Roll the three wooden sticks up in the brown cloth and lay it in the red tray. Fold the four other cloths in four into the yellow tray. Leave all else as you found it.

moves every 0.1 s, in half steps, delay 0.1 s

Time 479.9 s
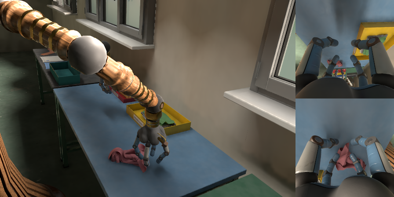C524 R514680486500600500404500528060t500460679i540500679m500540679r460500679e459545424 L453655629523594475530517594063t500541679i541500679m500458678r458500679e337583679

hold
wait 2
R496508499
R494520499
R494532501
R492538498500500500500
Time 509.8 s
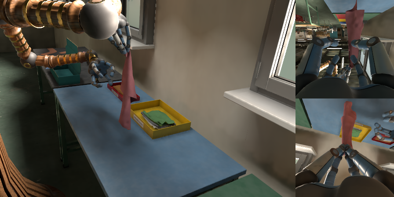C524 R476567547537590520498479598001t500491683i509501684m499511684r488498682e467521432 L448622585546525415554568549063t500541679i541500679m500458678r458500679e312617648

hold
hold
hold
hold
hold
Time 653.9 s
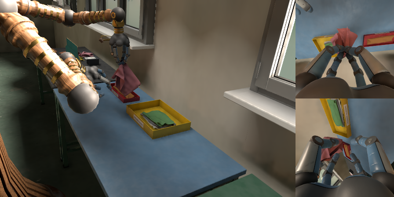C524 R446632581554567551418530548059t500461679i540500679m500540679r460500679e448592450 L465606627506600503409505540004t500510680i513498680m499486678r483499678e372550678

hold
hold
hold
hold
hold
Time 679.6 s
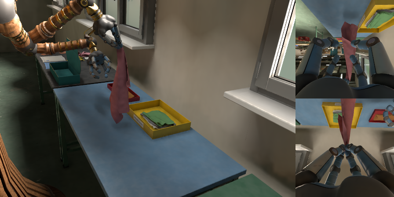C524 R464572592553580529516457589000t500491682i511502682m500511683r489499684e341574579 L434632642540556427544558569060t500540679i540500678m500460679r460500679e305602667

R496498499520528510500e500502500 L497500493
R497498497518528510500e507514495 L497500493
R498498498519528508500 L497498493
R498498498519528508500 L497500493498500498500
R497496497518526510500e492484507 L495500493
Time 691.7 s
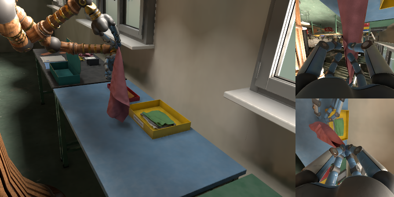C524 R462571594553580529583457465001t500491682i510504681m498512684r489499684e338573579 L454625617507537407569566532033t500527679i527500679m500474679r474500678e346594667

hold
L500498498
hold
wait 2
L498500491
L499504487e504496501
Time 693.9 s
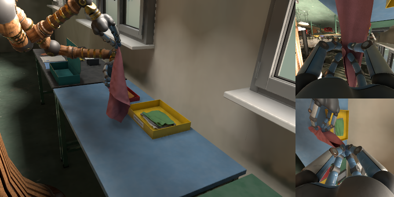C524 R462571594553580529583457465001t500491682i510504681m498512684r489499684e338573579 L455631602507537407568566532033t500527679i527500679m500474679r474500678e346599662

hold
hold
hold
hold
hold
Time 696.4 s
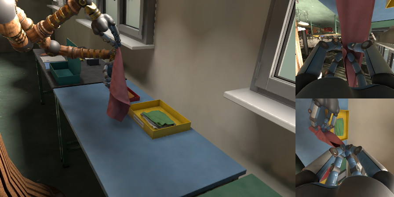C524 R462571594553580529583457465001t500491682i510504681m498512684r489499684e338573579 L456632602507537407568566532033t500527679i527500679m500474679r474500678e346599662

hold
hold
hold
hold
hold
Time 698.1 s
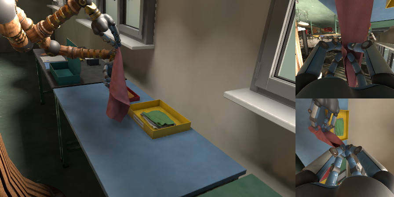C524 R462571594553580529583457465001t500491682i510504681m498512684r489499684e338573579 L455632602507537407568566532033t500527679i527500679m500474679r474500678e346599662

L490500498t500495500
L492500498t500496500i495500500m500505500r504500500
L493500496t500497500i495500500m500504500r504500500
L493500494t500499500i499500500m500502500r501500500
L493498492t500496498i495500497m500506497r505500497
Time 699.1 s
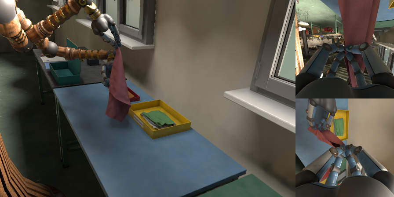C524 R462571594553580529583457465001t500491682i510504681m498512684r489499684e338573579 L452632600507537408568566532011t500516677i515500677m500486676r483500676e343601661

L496500491t500503502i505500503m500494503r497500503
Lt500503502i503500502m500497502r498500502
Lt500499500i497500499m500502499r503500499
Lt500502501i503500501m500497501r499500501
Lm500496502
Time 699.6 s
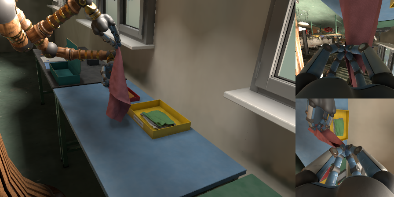C524 R462571594553580529583457465001t500491682i510504681m498512684r489499684e338573579 L452632599507537407568566532009t500516677i514500677m500486676r484500677e342602661

Li505500502
Li502500501
hold
hold
hold
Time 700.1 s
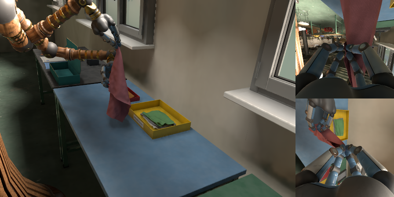C524 R462571594553580529583457465001t500491682i510504681m498512684r489499684e338573579 L452632599507537407568566532017t500519679i519500679m500482679r482500679e342602661

hold
hold
hold
L499498494
L500500492
L498502491
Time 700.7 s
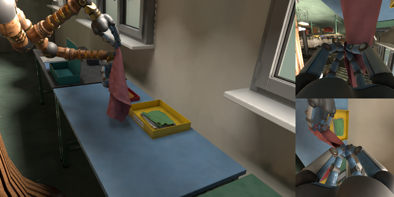C524 R462571594553580529583457465001t500491682i510504681m498512684r489499684e338573579 L452632599507537407568566532017t500519679i519500679m500482679r482500679e342602661

L498500491
L498500491
L498500491
hold
hold
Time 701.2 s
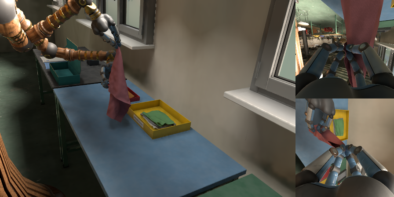C524 R462571594553580529583457465001t500491682i510504681m498512684r489499684e338573579 L451633597507537407569566532017t500519679i519500679m500482679r482500679e342602660

hold
hold
Lt500495500i495500500m500505500r505500500
hold
Lt500495500i495500500m500505500r505500500
Lt500495500i494500500m500506500r506500500
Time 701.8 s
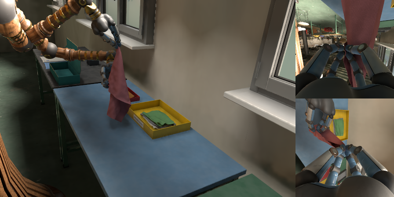C524 R462571594553580529583457465001t500491682i510504681m498512684r489499684e338573579 L451633597507537407568566532010t500515679i516500679m500485679r484500679e342602660

Lt500495500i494500500m500506500r505500500
Lt500494499i493500499m500507499r507500499
Lt500493499i491501500m499509501r509500500
Lt500492499i495501498m499509500
Lt500491499m499510497r505499496
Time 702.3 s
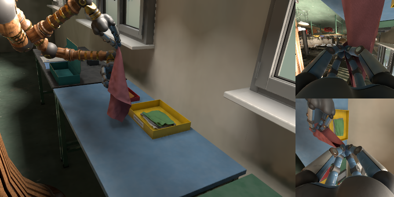C524 R462571594553580529583457465001t500491682i510504681m498512684r489499684e338573579 L452633597507537407568566532003t500511681i513499682m501488683r487501682e342602660

Lt500491498i489501496m499511495r512499495
Lt500490494i481501494m499517492r519499493
Lt500488491i476502490m499523488r524499490
Lt500486490i475502488m499525487r526500488
hold
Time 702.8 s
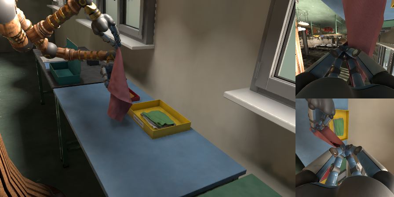C524 R462571594553580529583457465001t500491682i510504681m498512684r489499684e338573579 L452633597507537407568566532001t500509682i510499684m501489684r488501684e342602660

Lm499525487
L498500498t500487493i476501488
hold
hold
Lr525500487
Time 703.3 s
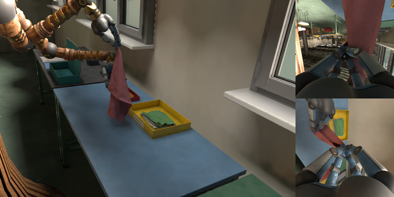C524 R462571594553580529583457465001t500491682i510504681m498512684r489499684e338573579 L452633597507537407568566532000t500508680i510499684m501488684r489500684e342602660

hold
hold
hold
hold
hold
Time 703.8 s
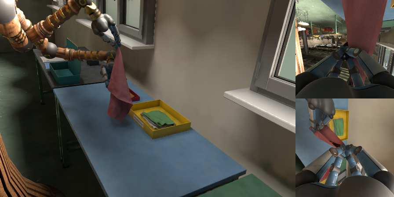C524 R462571594553580529583457465001t500491682i510504681m498512684r489499684e338573579 L452633597507537407568566532000t500508680i510499684m501488684r489500684e342602660

hold
hold
hold
hold
hold
R499498496503506503500 L494496499502498498500
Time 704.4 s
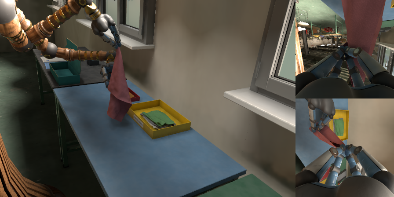C524 R462571594553580529583457465001t500491682i510504681m498512684r489499684e338573579 L452633597507537407568566532000t500508680i510499684m501488684r489500684e342602660

R499498496509512504500 L489492502506496499500
R497498497513518507500e507508497 L484490507508494502500
R497496497515522507500e516520493 L481488510508494502500
R499498496517524508500 L481486510508494500500e474496517
R501500496519524508500 L481486510508492500500e472494516
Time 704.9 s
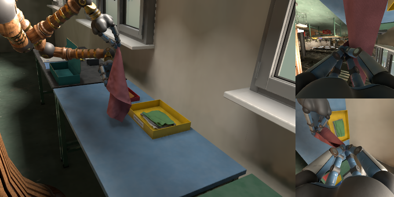C524 R462571594553580529580465451001t500492682i510504681m498512684r489499684e339574578 L449631599511542410567564538000t500508680i510499684m501488684r489500684e337603662

R499498496517524508500e495488505 L481484512508492502500e473494513
R497498495516524510500e506506499 L481484514508494502500
R499498496517524508500e513518495 L483484515508494502500
R501500496517524508500 L483484513510494502500
R501500496517524508500e495490503 L483484513510494502500
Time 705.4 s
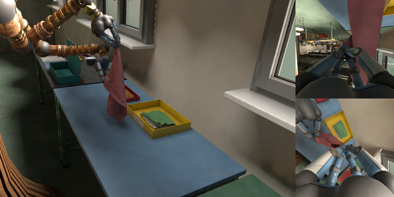C524 R462571594554579529567481429001t500492682i510504681m498512684r489499684e339574578 L444628604517549415563561548000t500508680i510499684m501488684r489500684e328602665

R497498495516524510500e495490505 L483482515508492500500
R497498495517524508500e504504499 L482482517508492500500
R498498498517524508500e511516494 L484482517510494502500
R499498496517524508500 L486482516508494502500
R501500496519524508500e495490503 L486482516508494502500
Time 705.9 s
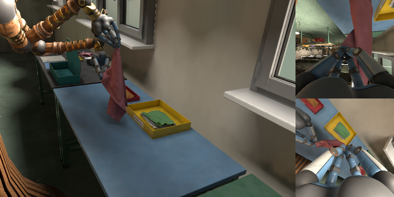C524 R462571594554579529549499413001t500492682i510504681m498512684r488499684e338575578 L439624609523557421559557558000t500508680i510499684m501488684r489500684e321600669

R499498496518524510500 L484482517510494502500
R497498495516524510500e504502501 L486480519512492501500
R497500497517524508500e512524490 L488478520512492501500
R499500496517524508500 L488478520512492501500
R497500495516524510500e498496502 L487476522514492501500
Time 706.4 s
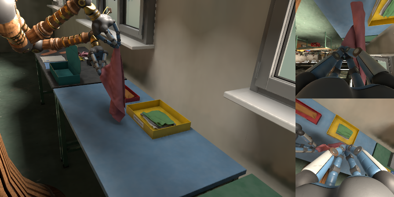C524 R462571594554579530527517405001t500491682i509505681m497512684r488499684e338575578 L436619616527564429553552567000t500508680i510499684m501488684r489500684e316596673

R495502497516524510500e501508496 L487476522516492503500
R495504495517524508500e506518491 L487474522514492503500
R495504495517524508500e499510494 L487474524514492501500
R495506495516524510500 L484474525514492501500
R493506496516524510500e487490501 L484474525514492501500
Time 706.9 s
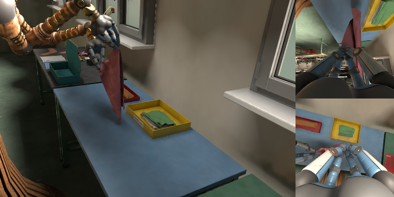C524 R461572593554579529502534406001t500491682i509505681m497512684r488499684e337577577 L433613623532574441546542578000t500508680i510499684m501488684r489500684e312590678

R493504496517524508500e497508493 L487474524514492501500
R495506495517524508500e504522489 L489472524516492503500
R495508495516524510500e499512494 L489474522516492503500
R493508494518524510500e488496497 L489474522514494501500
R491508496518524510500e484494499 L489474522514492501500
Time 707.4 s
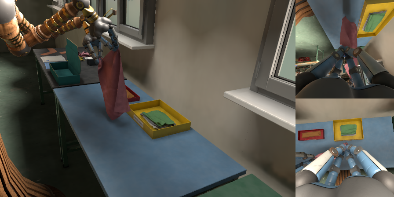C524 R459575593554579529476548415001t500491682i509505681m497512684r488499684e336578575 L429606631535582455539531586000t500508680i510499684m501488684r489500684e309582684

R491508496517524508500e493508492 L487474522514492501500
R493508494515524507500e503522488 L488476518516492501500
R493508494516524510500e500512492 L488478516516494499500
R493512494516524512500 L490478516517494497500
R493514496516524510500 L490478516517494497500
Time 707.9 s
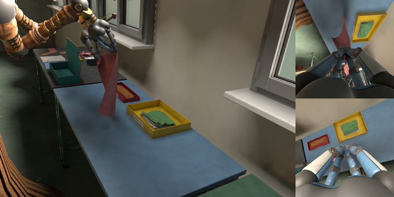C524 R457577593554579529453557433001t500491682i509505681m497512684r488499684e333580573 L426600639537588469533519593000t500508680i510499684m501488684r489500684e307574688

R490514498514524509500e494510491 L488478516517494497500
R490514498514524509500e505526485 L488478516517494497500
R491518496516524510500e497516487 L491478514517494497500
R490520498516524512500e485498495 L491478514517494497500
R490520498516524512500e480492498 L489480512517494497500
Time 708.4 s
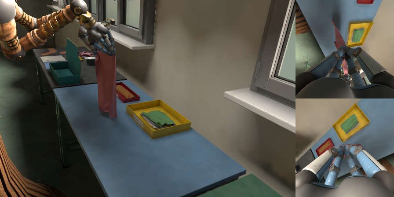C524 R455582593553580529434560455001t500491682i509505681m497512684r488498684e330582570 L424594645541590486527502596000t500508680i510499684m501488684r489500684e306567692

R488520497516524510500e480492496 L489480512517494497500
R488518497514522509500 L492482510517496497500
R491516496510520508500 L494484509515496497500
R493512496507514506500 L495488505511496498500
R497508497505510503500 L496492501506498499500
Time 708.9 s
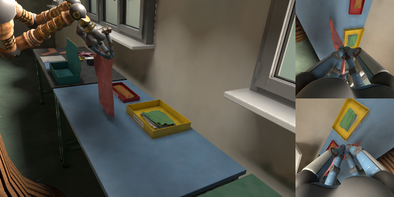C524 R453588593552581528421558479001t500491682i509505681m497512684r488498684e325580569 L422589650543590502522487597000t500507680i510499684m501488684r489500684e306561694

R498502498 L498496500
hold
hold
hold
hold
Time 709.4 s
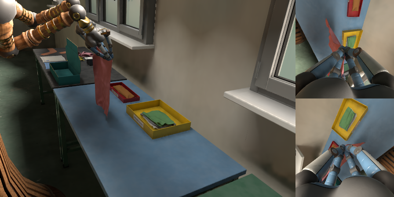C524 R452589593552581528419557484001t500491682i509505681m497512684r488498684e323580569 L421589651544590505521484596000t500507680i510499684m501488684r489500684e306560695

hold
hold
hold
hold
hold
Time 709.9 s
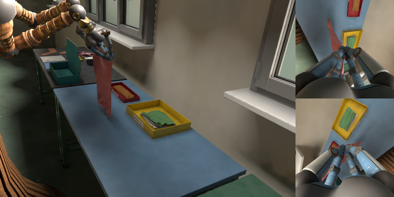C524 R452589593552581528419557484001t500491682i509505681m497512684r488498684e323580569 L421589650544590505521484596000t500507680i510499684m501488684r489500684e306560695

hold
hold
hold
hold
hold
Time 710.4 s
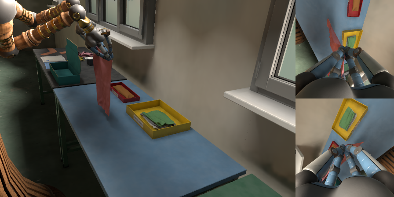C524 R452589593552581528419557484001t500491682i509505681m497512684r488498684e323580569 L421589650544590505521484596000t500507680i510499684m501488684r489500684e306560695

hold
hold
hold
hold
hold
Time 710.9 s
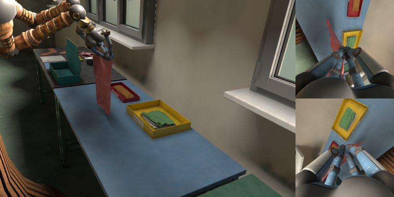C524 R452589593552581528419557484001t500491682i509505681m497512684r488498684e323580569 L421589650544590505521484596000t500507680i510499684m501488684r489500684e306560695

hold
hold
hold
hold
hold
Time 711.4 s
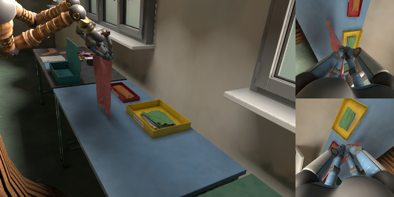C524 R452589593552581528419557484001t500491682i509505681m497512684r488498684e323580569 L421589650544590505521484596000t500507680i510499684m501488684r489500684e306560695

hold
hold
hold
hold
hold
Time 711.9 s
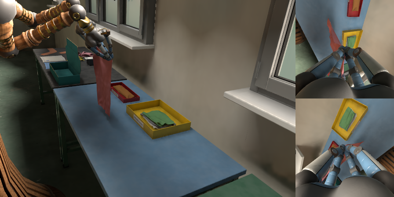C524 R452589593552581528419557484001t500491682i509505681m497512684r488498684e323580569 L421589650544590505521484596000t500507680i510499684m501488684r489500684e306560695

hold
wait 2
B493500500
B480500500
B465500500
R486492491502500498500 B453500501
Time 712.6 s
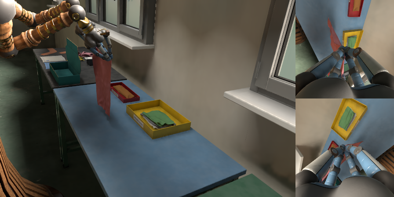C524 R450590592551581528419556484001t500491682i509505681m497512684r488498684e320580567 L419590649543590505522485596000t500507680i510499684m501488684r489500684e302560693

Ri482495490 B447500501
B448500501
B455500501
B468500500
B484500500
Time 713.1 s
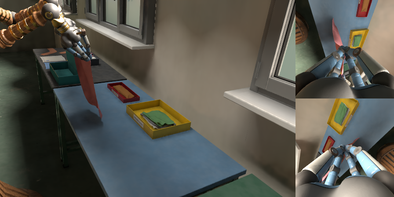C524 R423588578552580529420558484001t500491682i509505681m497512684r488498684e296580554 L392588635544590506521484596000t500507680i510499684m501488684r489500684e278560680

hold
hold
hold
hold
hold
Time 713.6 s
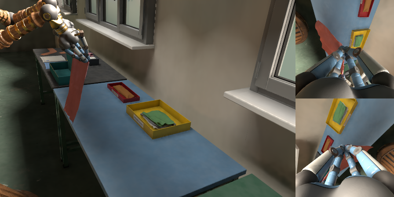C524 R423590578551581528419557484001t500491682i509505681m497512684r488498684e293580552 L392589635543590505521484596000t500507680i510499684m501488684r489500684e275560678

hold
hold
hold
hold
hold
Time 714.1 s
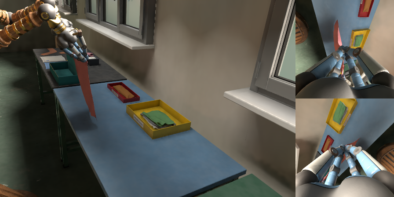C524 R421589577552581529419557484001t500491682i509505681m497512684r488498684e292580552 L390589634544590505521484596000t500507680i510499684m501488684r489500684e274560678

hold
hold
hold
hold
hold
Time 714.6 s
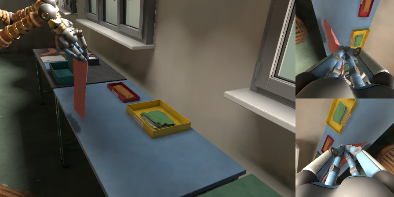C524 R421589577552581529419557484001t500491682i509505681m497512684r488498684e292580552 L390589634544590505521484596000t500507680i510499684m501488684r489500684e274560678

hold
hold
hold
hold
hold
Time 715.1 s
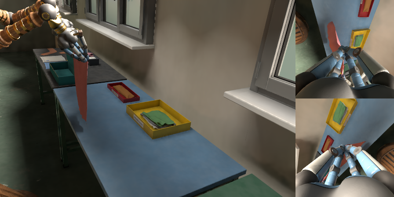C524 R421589577552581528419557484001t500491682i509505681m497512684r488498684e292580552 L390589634544590505521484596000t500507680i510499684m501488684r489500684e275560678

hold
hold
hold
hold
hold
